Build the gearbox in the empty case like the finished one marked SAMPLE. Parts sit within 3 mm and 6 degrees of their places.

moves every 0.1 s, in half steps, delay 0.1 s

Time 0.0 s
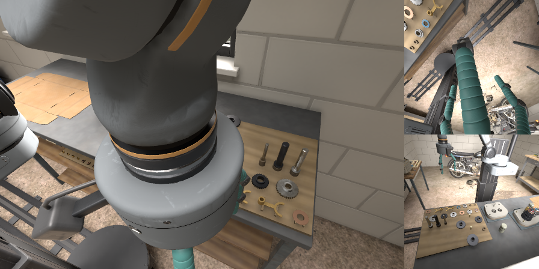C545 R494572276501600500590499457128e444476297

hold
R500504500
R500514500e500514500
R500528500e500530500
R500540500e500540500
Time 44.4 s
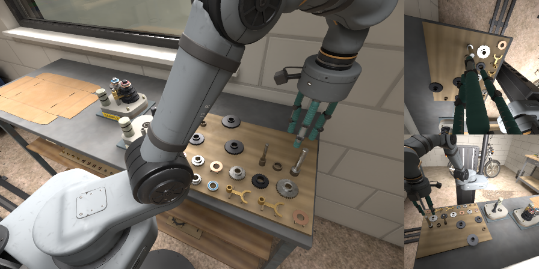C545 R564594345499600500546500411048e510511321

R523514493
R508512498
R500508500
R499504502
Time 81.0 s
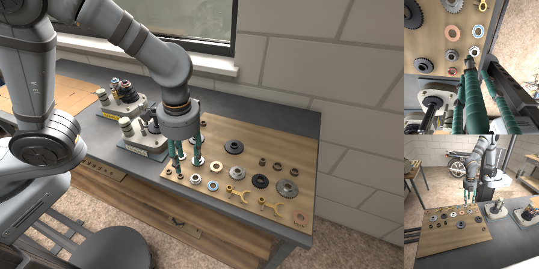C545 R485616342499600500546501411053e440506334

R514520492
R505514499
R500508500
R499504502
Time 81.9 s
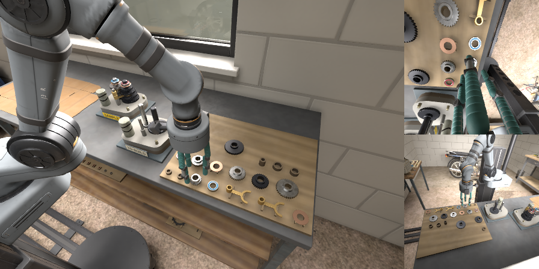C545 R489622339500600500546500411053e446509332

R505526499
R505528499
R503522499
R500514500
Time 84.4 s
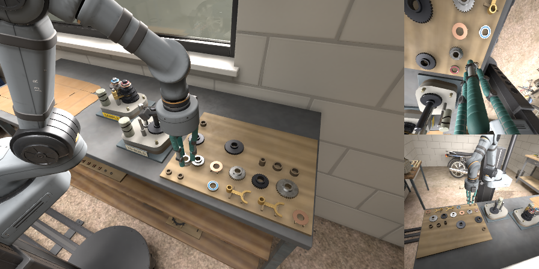C545 R482613349501600500556499417027e435505337

R440448571501476503500
R440446571499476502500
R441448572500476500500
R440450574502476501500
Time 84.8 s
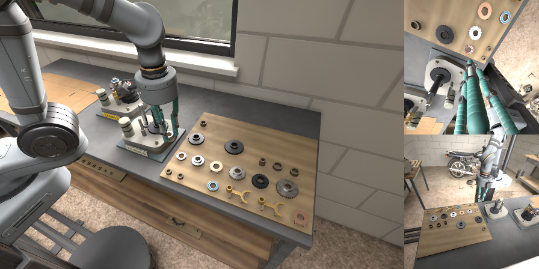C545 R469602364501600500570499428027e421502341

R440452574501476503500e469498510
R438462577501476503500
R437474579499476502500
R437484579500476500500
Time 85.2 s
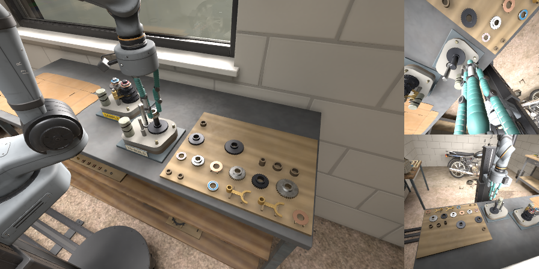C545 R455592380500600500582500442027e413501343

R441490572502478501500
R458500552502486501500
R476510530502492501500
R489514515
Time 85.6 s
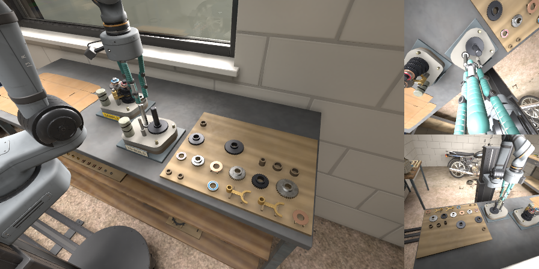C545 R443589395501600499589499455027e409501349

R495510504
R500506500500500500500
R500504500
hold
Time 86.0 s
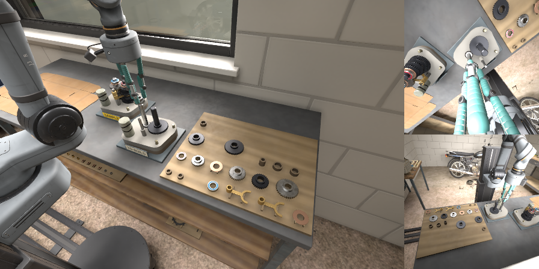C545 R441592397500600500590500457027e409501351

R500502500
hold
hold
hold
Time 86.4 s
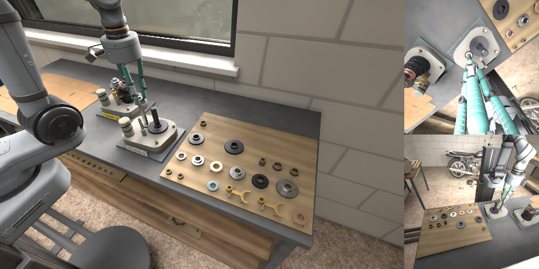C545 R441592397500600500590500457027e409501351

R499508502
R496516502
R496518502
R500514500
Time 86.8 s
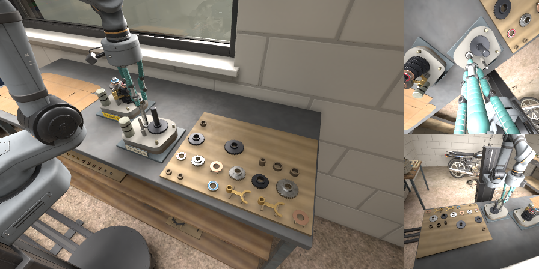C545 R441595397500600500590500457027e409501352

hold
R500502500
hold
hold
R500520500
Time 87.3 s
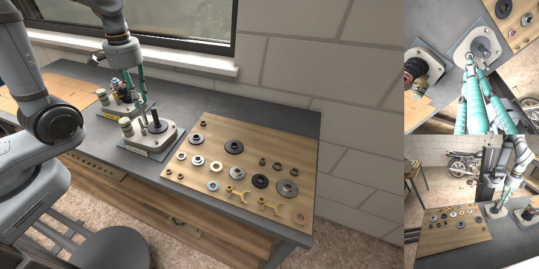C545 R441596397500600500590500457027e410501352

R500542500
R500556500
R500562500
R498560499
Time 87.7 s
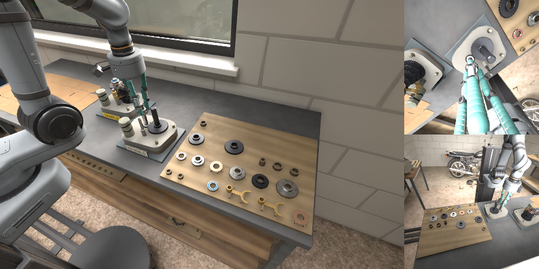C545 R441606398500600499590500457027e412502355

R498552499
R500538500
R501526498
R501516498
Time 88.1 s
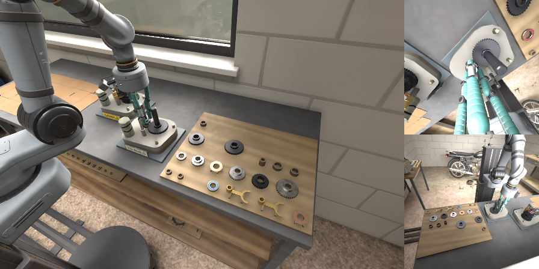C545 R441616398500600500590500457027e415503361

R500510500500500500510
hold
R500502500
hold
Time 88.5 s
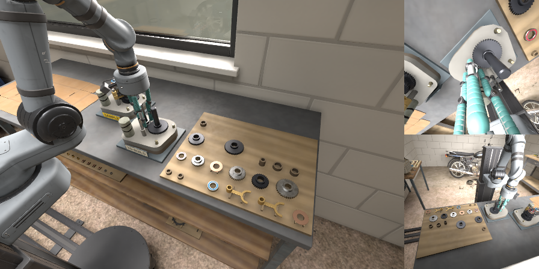C545 R441618397500600500590500457036e417504363

hold
hold
R500476500
R500448500
R500420500
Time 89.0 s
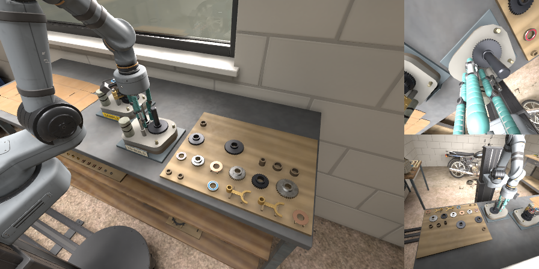C545 R441616397500600500590500457037e416503362

R502406501500500500515
R507410500
R516424496
R540454487
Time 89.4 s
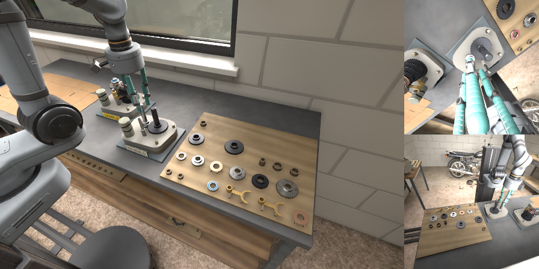C545 R441598397501600500590500457042e410501353

R566482478
R587500474499500502500
R596508471
R600516468
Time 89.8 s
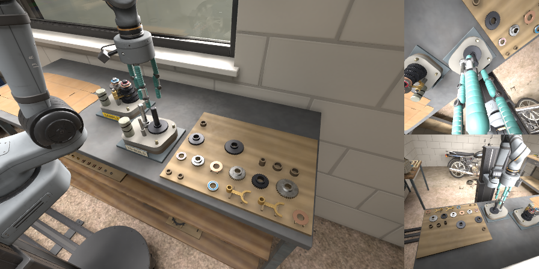C545 R454592393500600500590500457052e416502352

R600522468
R596530471
R593536471501500498500
R592540470
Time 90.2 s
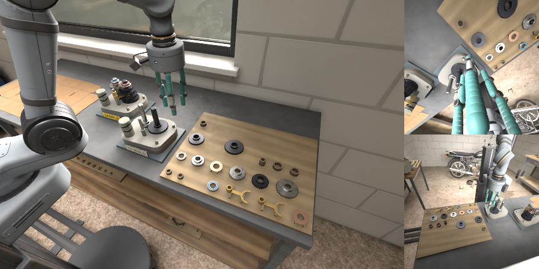C545 R476596387499600499590501457052e431506354

R592542470
R593544471
R592544473
R592542473
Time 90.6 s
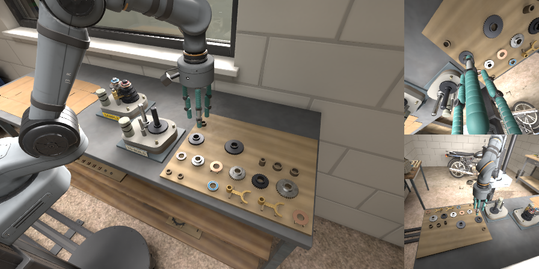C545 R493604381499600500590501457052e447514354

R592542473
R591540472
R582538474
R560534484
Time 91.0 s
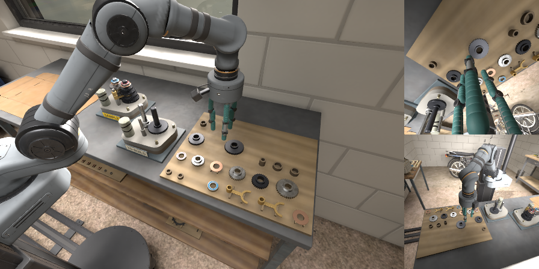C545 R513613375499600499590501457052e463527353

R535530492
R514520499
R506512501
R502506501
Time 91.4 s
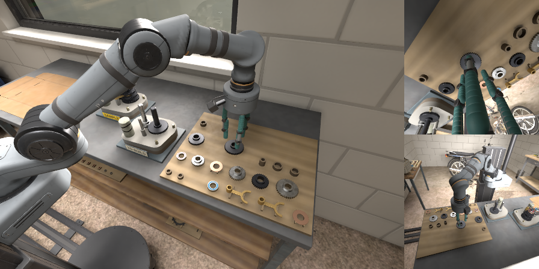C545 R524621372499600500590500457052e470536353

R500504500
R500502500
hold
hold
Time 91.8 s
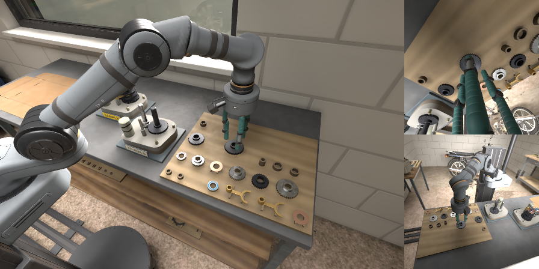C545 R524622372500600500590500457052e470536353

R499514502500500500488
R498526503
R498528503
R499522502
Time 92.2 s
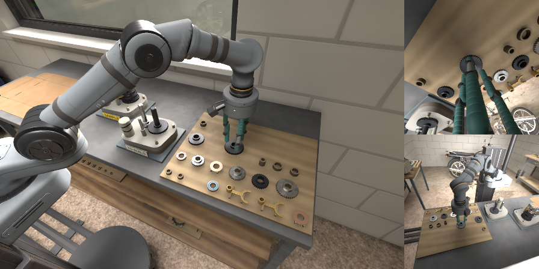C545 R524625372500600500590500457041e471537353

R500514500
R501508498
R500504500
R500502500
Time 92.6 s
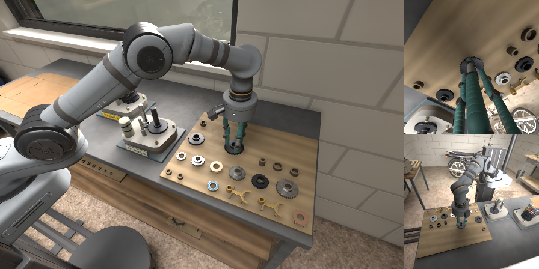C545 R524628372500600500590500457040e471538353

hold
R500500500500500500478
hold
hold
hold
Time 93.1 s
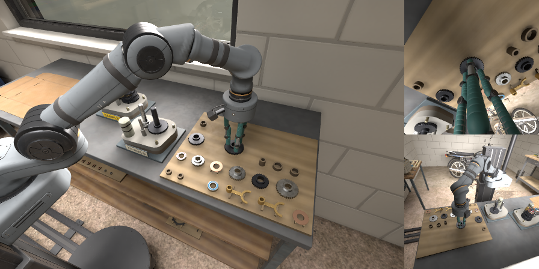C545 R524628372500600500590500457030e471538353

hold
hold
hold
hold
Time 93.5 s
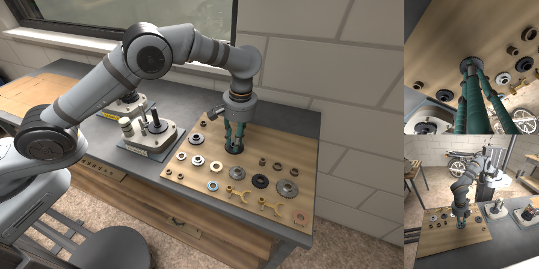C545 R524628372500600500590500457028e471538353

hold
hold
R496478502
R488454505
R462440510500496500500
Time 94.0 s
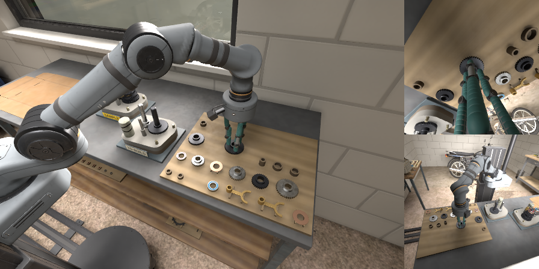C545 R524627372500600500590500457028e471537353

R434440517500492500500
R419444524500488500500
R411448525499488502500
R409452525500488504500
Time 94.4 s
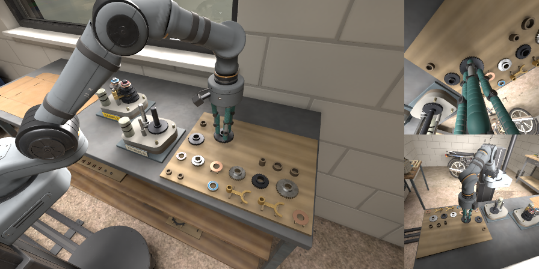C545 R512615376501600500592499462028e460523353

R407452524500490504500
R409452525499490502500e432456493
R408450527499488502500e431460492
R409450525499488502500
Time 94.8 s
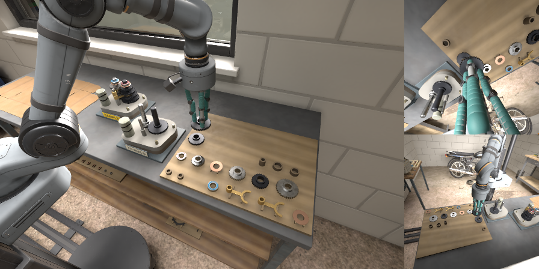C545 R492604381501600500595499470028e444511353

R409452525499490502500
R409454525499488502500
R409458525501488503500
R410466526501490503500
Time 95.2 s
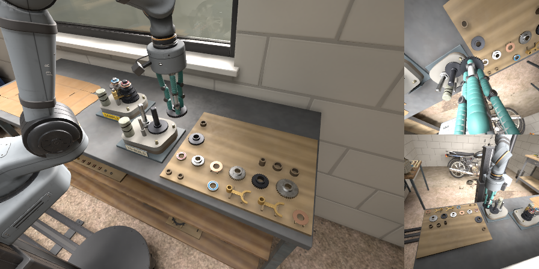C545 R472594386501600500598499478028e428504351

R419478524499492502500
R440494518499492502500
R466506510
R484510504
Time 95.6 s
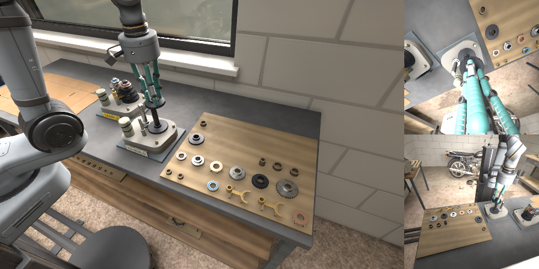C545 R456590391501600500599499485028e417502349

R495510501499500502500
hold
R500502500
R500500500
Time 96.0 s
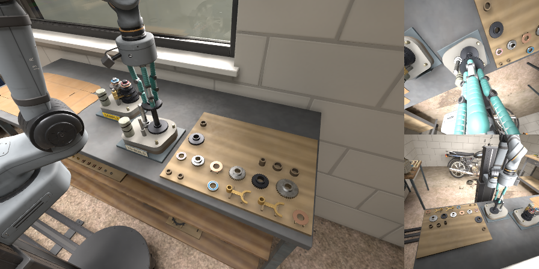C545 R453592392500600500599500485028e416502349

R500500500
hold
hold
hold
R500508500
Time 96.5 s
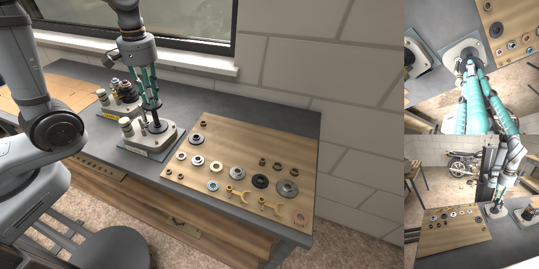C545 R453592392500600500599500485028e416502350

R500516500
R500516500
R499512497
R501506498
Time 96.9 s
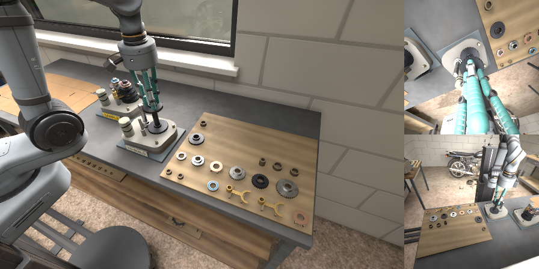C545 R453595392500600500599500485028e417502350

hold
hold
R500522500
R500546500
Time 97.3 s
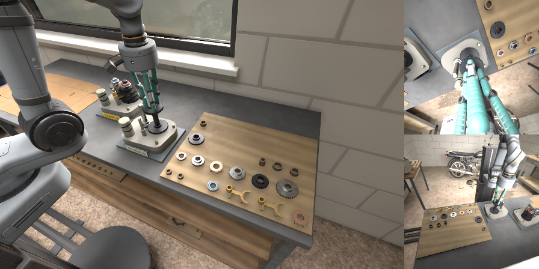C545 R454596392500600500599500485028e417502350

R499560502
R500560500
R498548499
R500532500
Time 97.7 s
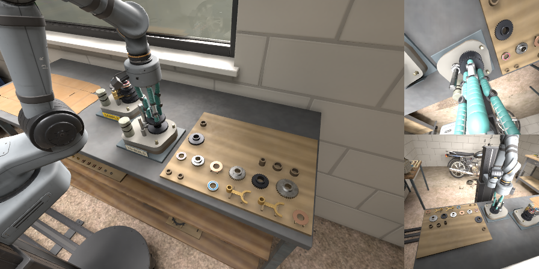C545 R454609392499600499599500485028e421503355

R500518500
R500512500500500500510
R500506500500500500509
hold
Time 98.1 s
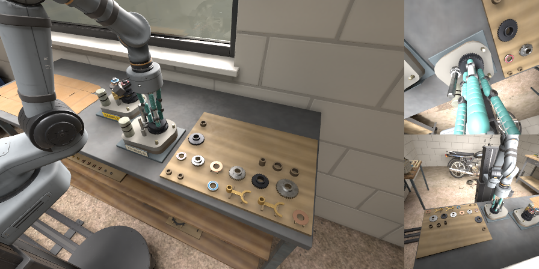C545 R454614392500600500599500485033e423504357

hold
hold
hold
R500478500
R500450500
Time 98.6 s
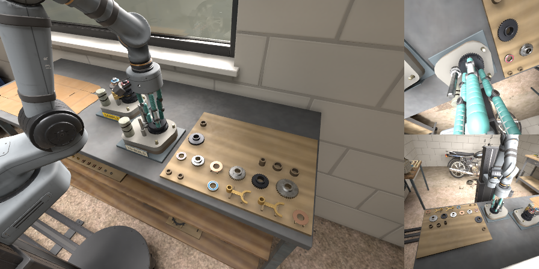C545 R453613392500600500599500485037e423504357

R500424500
R501414498500500500516
R510424492
R523448481
